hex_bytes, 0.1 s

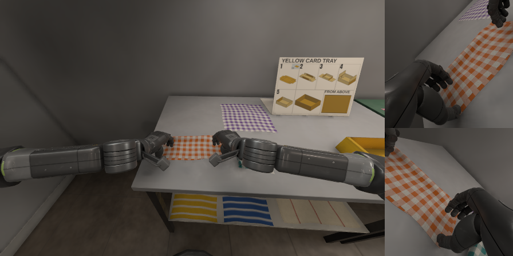R 103 411 335, -7 96 26, -25 -27 93, 44, tips 15 17 124, 21 76 125, 4 76 126, -12 77 121, -28 78 109. L -107 412 329, 10 96 26, -34 28 -90, 43, tips 15 -19 124, 21 -77 125, 4 -76 125, -13 -77 121, -28 -79 109. Base. Head 3 32. Camera 1274, -1 66 75, 100 1 0

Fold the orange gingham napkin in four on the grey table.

7F37FF8058087FA7F18158008008008008008008008008008008008008008008007FB7FD8077FB7FB810800800800800800800800800800800800800800800800800800800800800800
